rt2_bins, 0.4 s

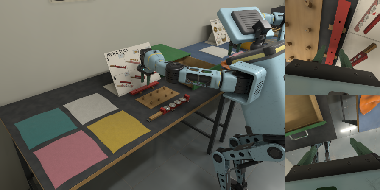R 395 -285 229, 0 0 -100, 0 -100 0, 110. L 664 361 63, -1 0 -100, 100 5 -1, 45. Base. Camera -328 1261 749, 64 -57 -51, -65 -76 3

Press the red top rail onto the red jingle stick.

0 128 128 128 128 128 128 0 129 128 120 128 128 128 151 128 128 128
